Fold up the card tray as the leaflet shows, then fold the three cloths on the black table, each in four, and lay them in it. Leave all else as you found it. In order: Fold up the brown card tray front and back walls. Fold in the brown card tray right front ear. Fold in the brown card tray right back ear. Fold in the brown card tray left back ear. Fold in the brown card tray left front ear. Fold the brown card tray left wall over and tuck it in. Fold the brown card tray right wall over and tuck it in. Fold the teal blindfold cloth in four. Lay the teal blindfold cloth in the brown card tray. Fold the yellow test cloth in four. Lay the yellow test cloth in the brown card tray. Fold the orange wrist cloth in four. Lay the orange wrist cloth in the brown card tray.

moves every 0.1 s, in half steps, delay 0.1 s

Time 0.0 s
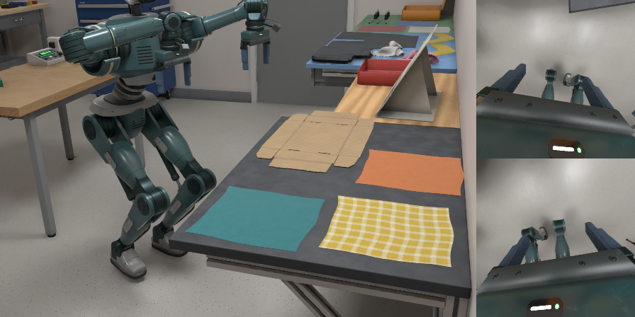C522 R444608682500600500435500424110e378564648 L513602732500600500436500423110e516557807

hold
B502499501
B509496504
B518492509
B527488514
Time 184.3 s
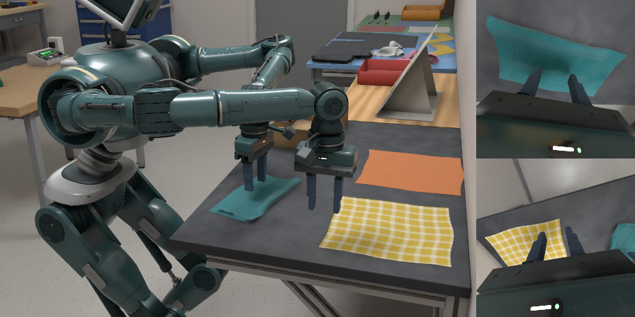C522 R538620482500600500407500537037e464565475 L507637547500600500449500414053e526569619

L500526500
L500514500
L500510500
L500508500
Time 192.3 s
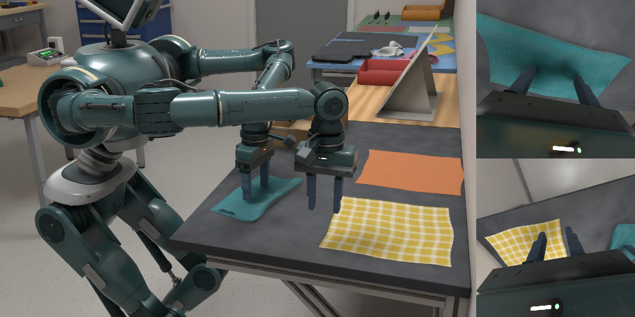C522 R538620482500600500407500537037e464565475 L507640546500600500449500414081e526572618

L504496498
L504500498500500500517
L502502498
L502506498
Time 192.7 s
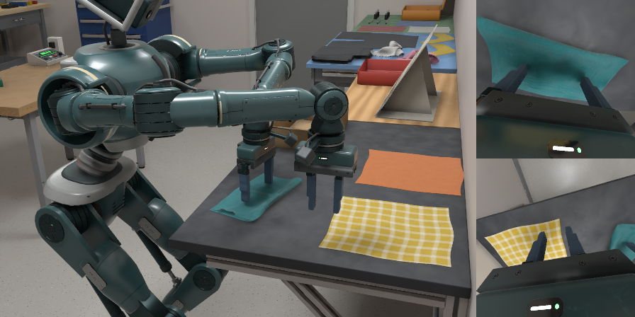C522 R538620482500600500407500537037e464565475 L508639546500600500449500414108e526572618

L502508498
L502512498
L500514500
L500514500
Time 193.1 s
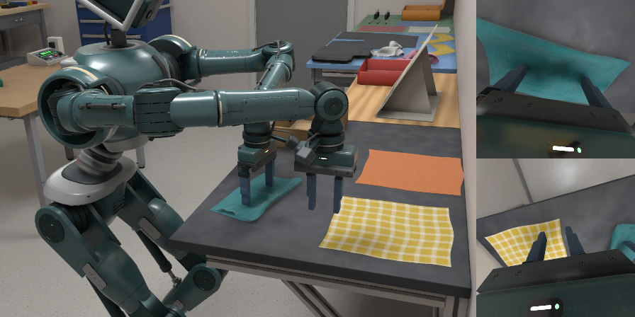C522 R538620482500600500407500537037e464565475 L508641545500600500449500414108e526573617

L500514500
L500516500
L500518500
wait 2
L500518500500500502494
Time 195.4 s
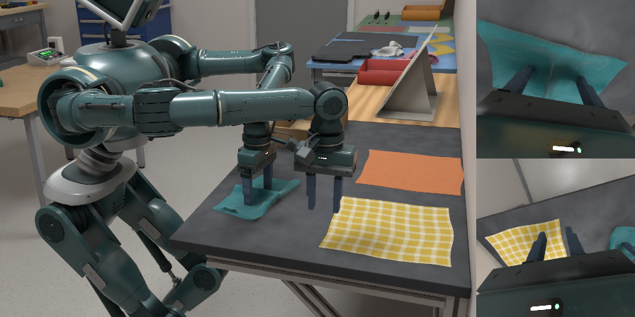C522 R538620482500600500407500537037e464565475 L508642545501600500449500414084e526574617

hold
hold
L498518502500500502495
hold
hold
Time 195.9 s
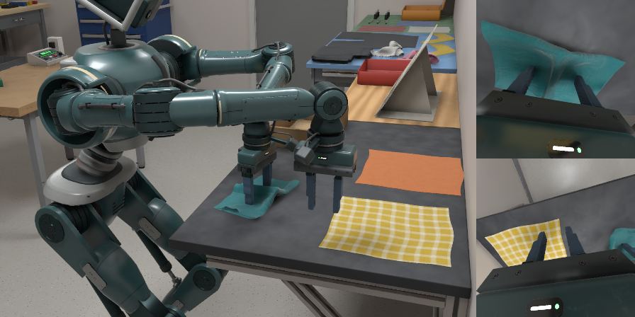C522 R538620482500600500407500537037e464565475 L508642545501600500449500414078e526574617

hold
L498518502500500502494
hold
hold
hold
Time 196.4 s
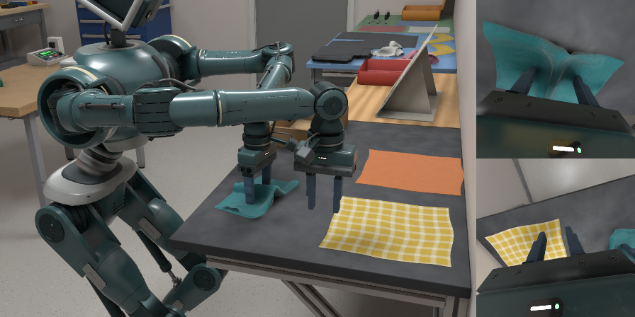C522 R538620482500600500407500537037e464565475 L508642545500600500449500414073e526574617

L500518502500500500494
hold
L498516504500500502500
hold
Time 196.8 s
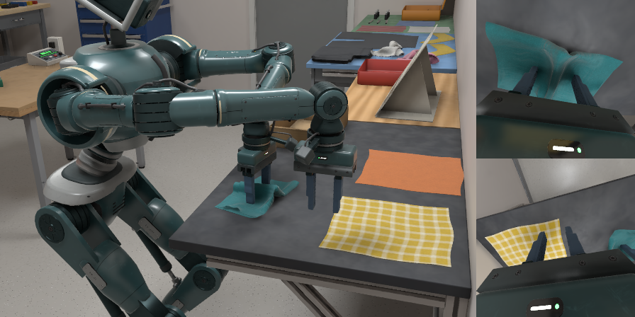C522 R538620482500600500407500537037e464565475 L508642545501600500449500414067e526574617

L498518502500500502495
hold
hold
hold
L500518502500500502494
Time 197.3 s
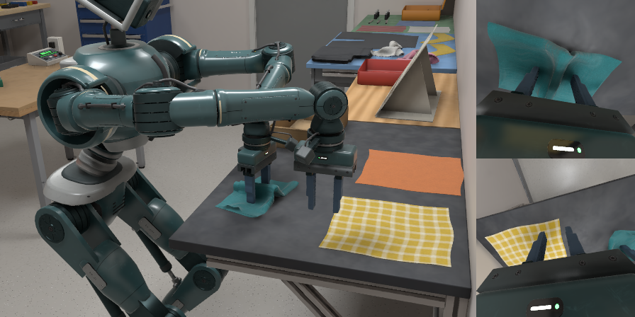C522 R538620482500600500407500537037e464565475 L508642545501600500449500414063e526574617

hold
hold
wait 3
L498518502500500500490
L498518502500500500490
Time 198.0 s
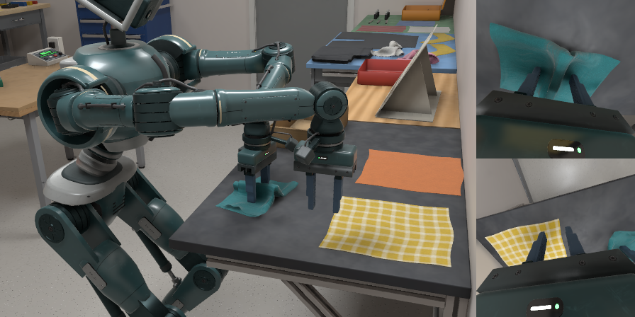C522 R538620482500600500407500537037e464565475 L508642545500600500449500414058e526574617

L500518502500500502490
hold
L500516502500500502493
hold
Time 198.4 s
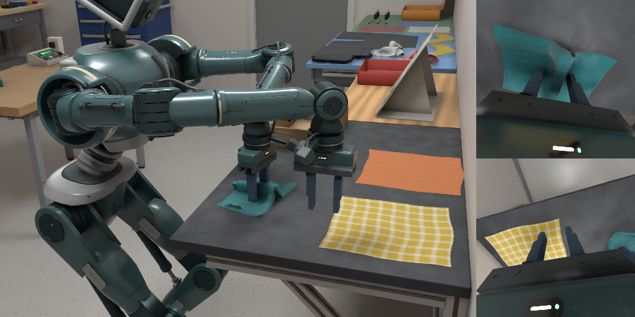C522 R538620482500600500407500537037e464565475 L508642545500600500449500414047e526574617

L498514502500500500490
L498514502500500500490
L498514502500500502492
L500512502
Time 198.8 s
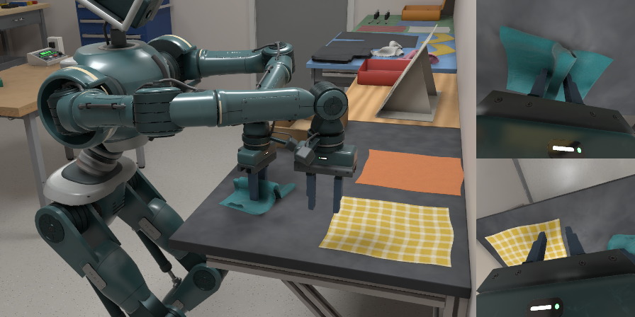C522 R538620482500600500407500537037e464565475 L508642545501600500449500414032e526574617

L500512502500500502490
L500510502
L498510502500500500492
L498508502
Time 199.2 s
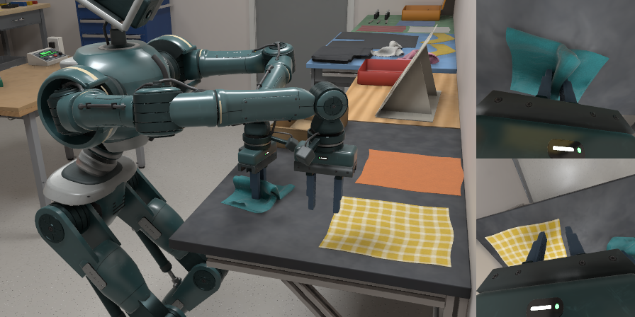C522 R538620482500600500407500537037e464565475 L508642545500600500449500414016e526574617

L498508500500500500494
L498506500500500502494
L498506500500500502495
L498504500500500500495
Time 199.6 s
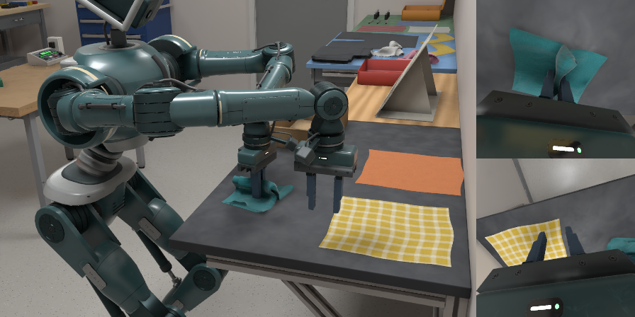C522 R538620482500600500407500537037e464565475 L508642545500600500449500414009e526574617

hold
hold
hold
L500496500
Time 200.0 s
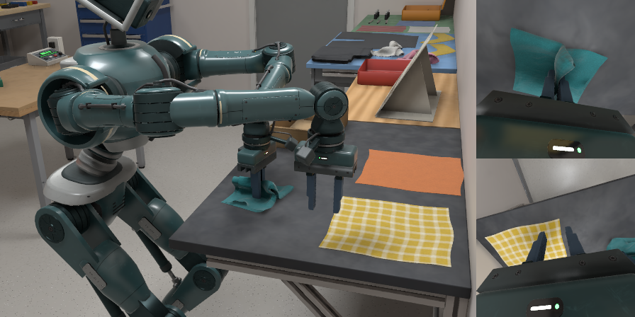C522 R538620482500600500407500537037e464565475 L508642545501600500449500414007e526574617

L500486500
L500472500
L500462500e498474502
L500454500e498472504
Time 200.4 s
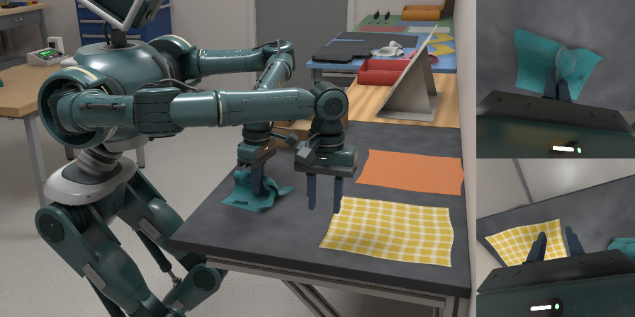C522 R538620482500600500407500537037e464565475 L508638545500600500449500414003e526572618

L500448502e498472506
L502446504e498474508
L504444506e496468508
L504442512500498502500
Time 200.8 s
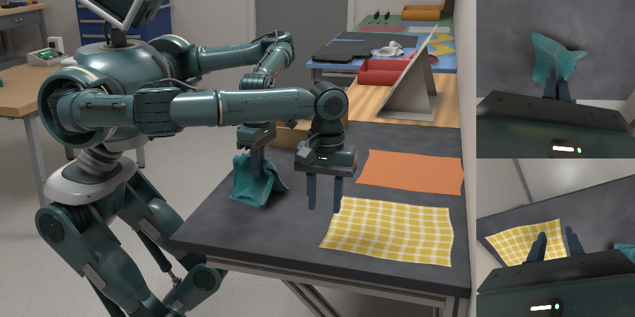C522 R538620482500600500407500537037e464565475 L508627546500600499449500414003e526566619

L506440518500496500500
L512438528502494500500
L514438536502494500500
L518442546500494500500
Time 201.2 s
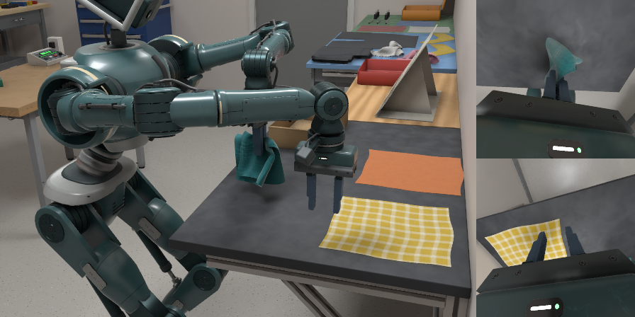C522 R538620482500600500407500537037e464565475 L510614551500600500452500412003e525560623

L520446552500496500500
L523458554
L520470550500498500500
L512484532
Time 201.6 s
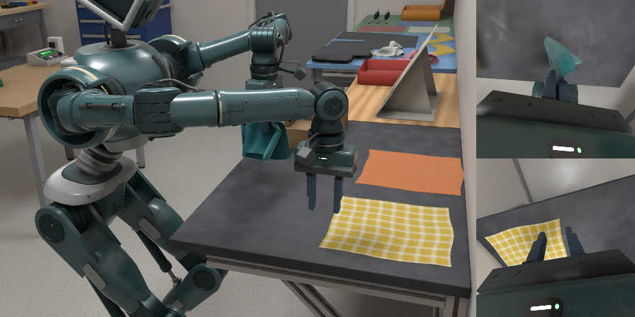C522 R538620482500600500407500537037e464565475 L514604561500600500454500411003e525556635

L504494512
hold
hold
hold
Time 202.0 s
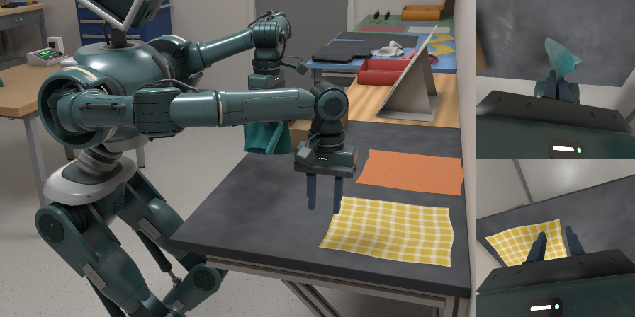C522 R538620482500600500407500537037e464565475 L515602564500600499455500411003e525555639

hold
hold
hold
hold
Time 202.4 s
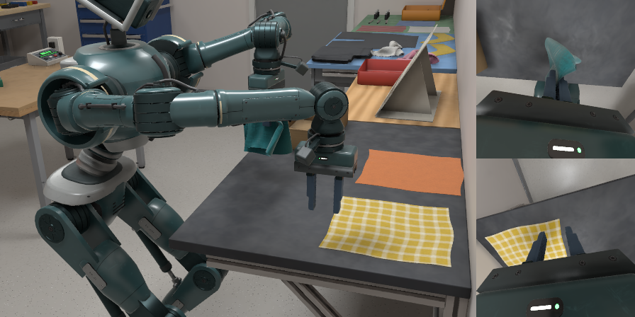C522 R538620482500600500407500537037e464565475 L515602564500600500455500411003e525555639

hold
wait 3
L498498530500496500500e496496528
L499496560502492500500e493496558
L513498580506494498500e491502570
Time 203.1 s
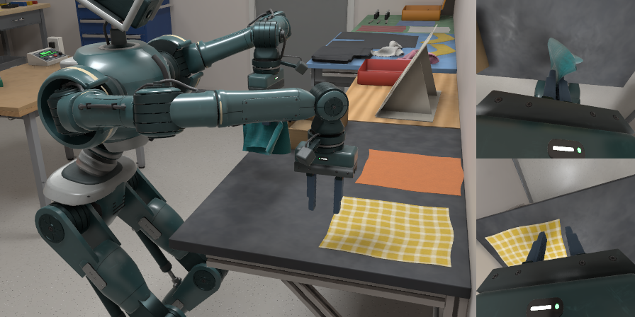C522 R538621482500600500407500537037e464565475 L515602568500600500456500410003e525555641

L531502586510498496500e487502568
L541502586512500494500e485506566
L541500588514500494500e485510560
L539500588514500494500e483512560
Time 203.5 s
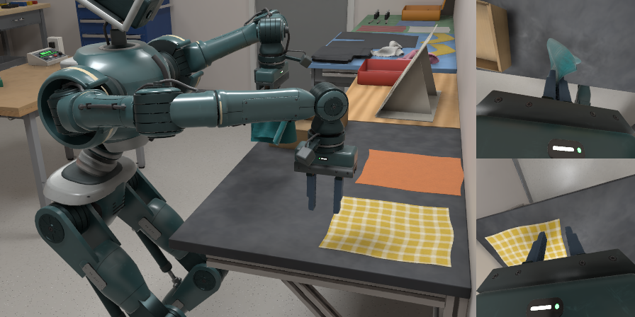C522 R538621482500600500407500537037e464565475 L522602586504600506458507410003e522556656

L541502588514500494500e479508558
L541502588514500494500
L541502586514500494500e473502554
L541502588514500494500e468496552
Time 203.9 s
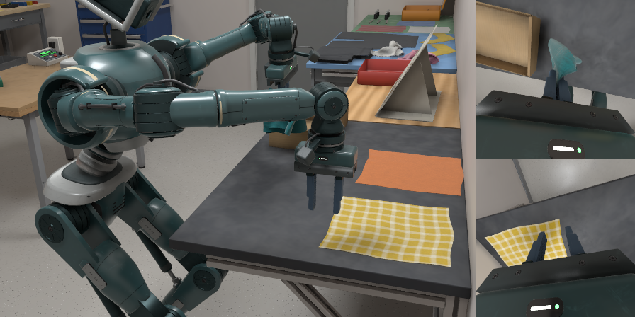C522 R538621482500600500407500537037e464565475 L530603605508598516459518411003e517558669

L541500588514500494500e468502550
L541500588514500494500e470512548
L541500586514500494500
L541500588514500494500
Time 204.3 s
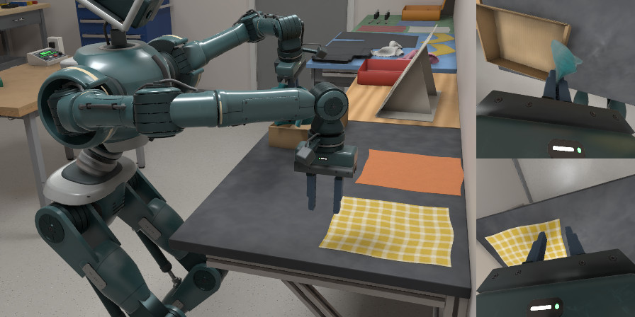C522 R538620482500600500407500537037e464565475 L539603623512596525459528413003e511559680

L541502588514498494500
L539502586514498494500
L539500586514500492500
L541500588514502492500
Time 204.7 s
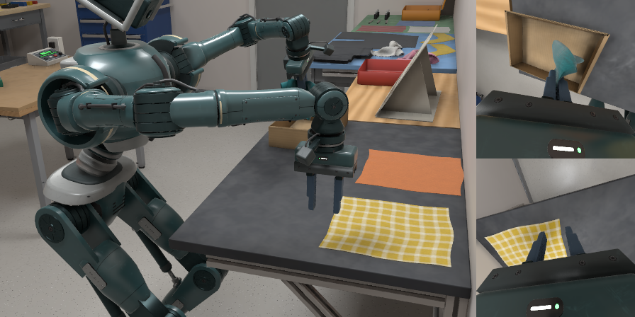C522 R538620482500600500407500537037e464565475 L547603642516593535461538416003e505564688

L541500588514500494500
L541500588514500494500e474512524
L541502586514500494500e474508522
L539508582514500492500
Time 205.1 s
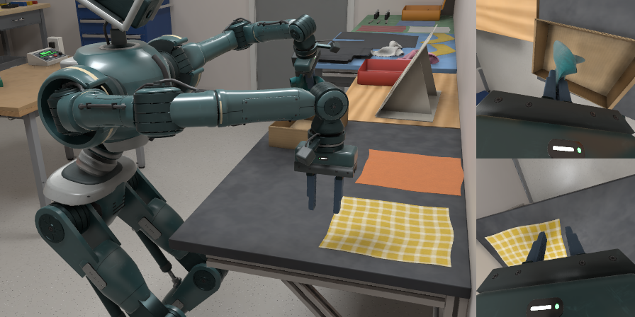C522 R539620482500600500407500537037e464565475 L556603661520588543463548420003e499568694

L535520574516500492500
L529532562514500494500
L522542548508500496500
L514550532
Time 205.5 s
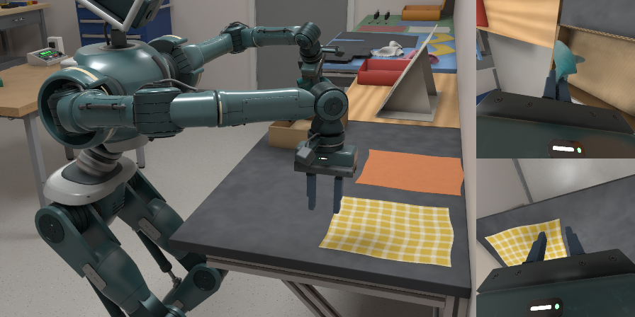C522 R538620482500600500407500537037e464565475 L563608676523582552465557425003e495571698

L508554518
L504554506
L500550498
L496544490
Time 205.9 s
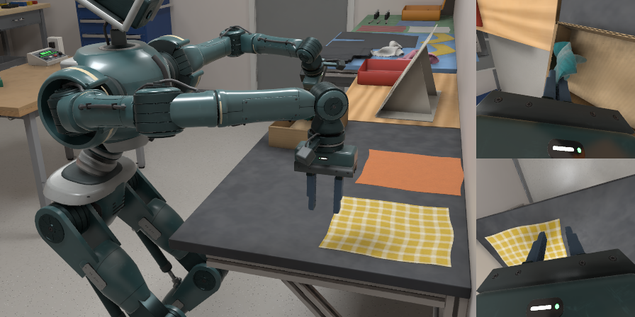C522 R538620482500600500407500537037e464565475 L564620679524582552466557426003e494574699

L494538486
L492536480
L488536476
L486534472
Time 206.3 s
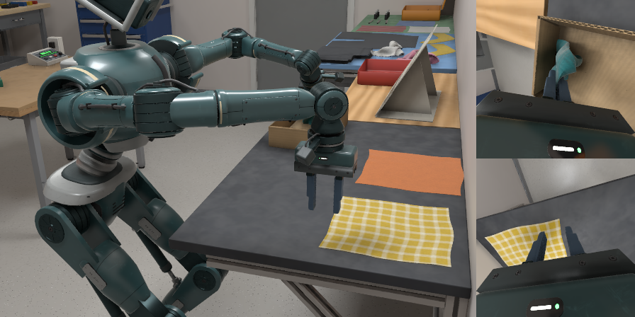C522 R538620482500600500407500537037e464565475 L563628676524582552466557426003e495575698

L486532470
L488530470
L488528472
L488524472
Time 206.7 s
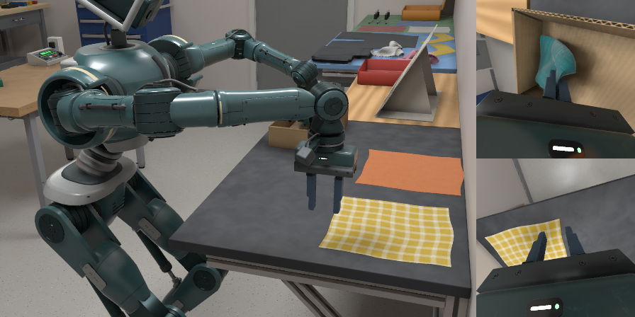C522 R538620482500600500407500537037e464565475 L560635670524582552466557426003e497575696

L488520474
L490516480
L492514484
L496508490
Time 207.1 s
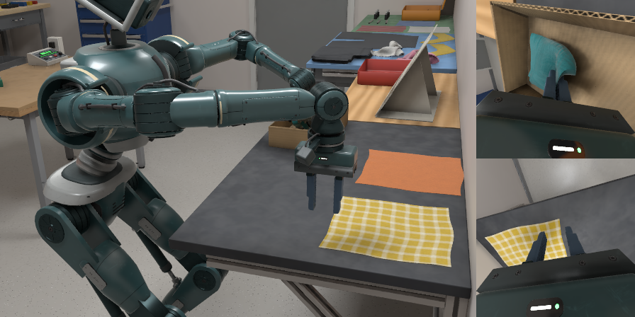C522 R538620482500600500407500537037e464565475 L558639665524582552466557426003e500576694

hold
hold
hold
hold
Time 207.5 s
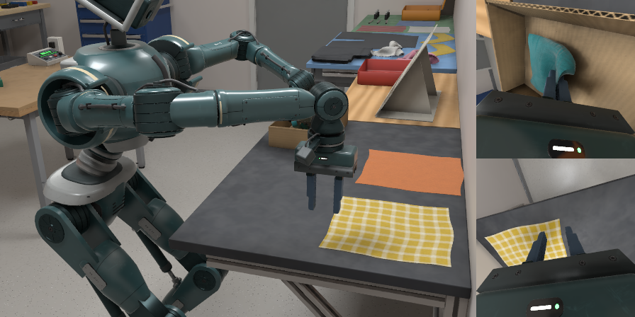C522 R538620482500600500407500537037e464565475 L557639664524582552466557426003e501576694

hold
L500498500500500500510
L498496498500500500522
L496494494
L496492488500500500518
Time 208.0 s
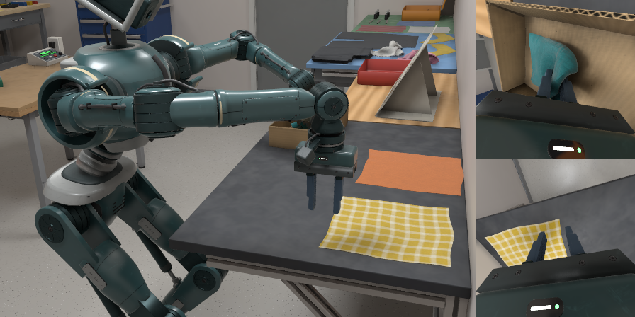C522 R538620482500600500407500537037e464565475 L557639664524582552466557426021e501576694

L492490482
L490490478500500500504
L490484474
L488476472498500500500
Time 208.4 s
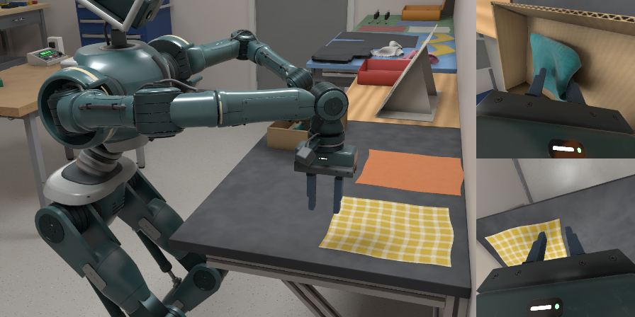C522 R538620482500600500407500537037e464565475 L555637660524582552466557426037e502575693

L488462472494500502500
L488448474490500506500e498478500
L490438476480500510500
L490432478474500512500
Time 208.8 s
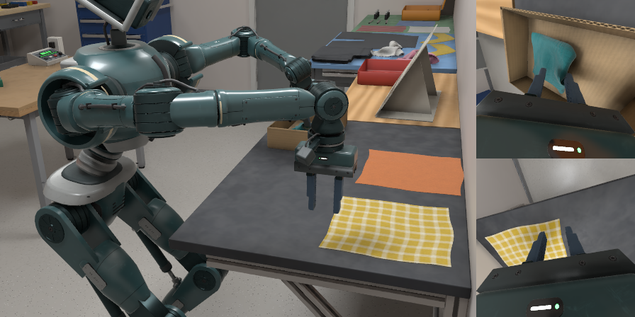C522 R538620482500600500407500537037e464565475 L553628654522585547464552423037e502573692

L490436482470500514500
L492440484470500514500
L492452482468500514500
L494462482468500514500
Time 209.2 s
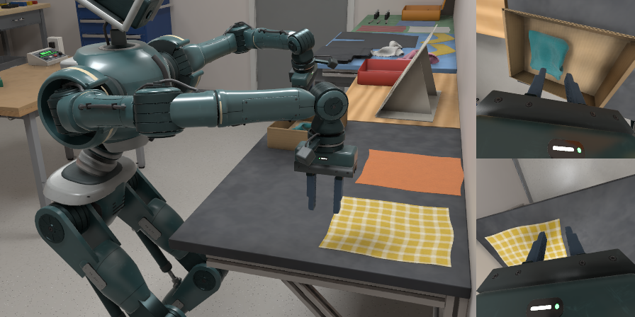C522 R538620482500600500407500537037e464565475 L551614650513595527460530414037e499570695

L496478488480500510500
hold
hold
hold
hold
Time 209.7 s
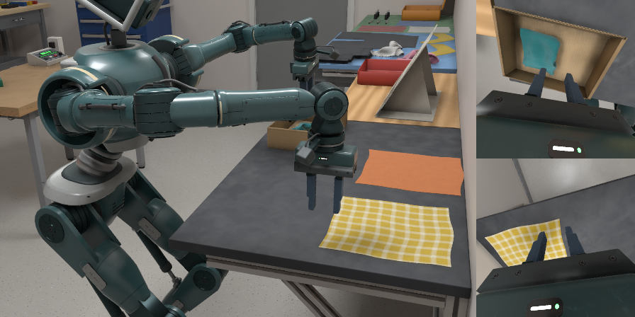C522 R538620482500600500407500537037e464565475 L550610648507598516458517411037e498570695

hold
L500502500
hold
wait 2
L502506504498514502500
